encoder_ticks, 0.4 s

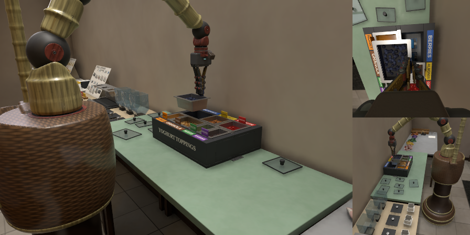R joints -5 29 26 74 -1 52 -83, 694 54 233, -2 -1 -100, 100 -3 -2, 3. Torso joints 324. Base. Camera -120 -944 491, 53 80 -29, 83 -56 -3
1994,2381,2344,2887,2042,2636,1098,3,324,0,0,2048

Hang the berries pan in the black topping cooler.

1972,2493,2302,2770,2050,2678,1110,0,324,0,0,2048
